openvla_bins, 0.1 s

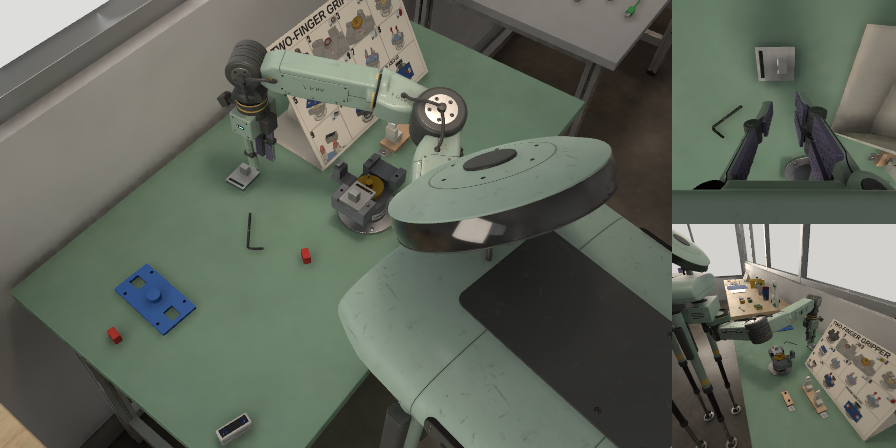R -162 -143 1459, 0 60 80, 56 -66 50, 28. Base. Camera 1173, 0 -60 -80

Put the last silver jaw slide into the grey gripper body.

120 130 138 128 129 127 60 128 128 128
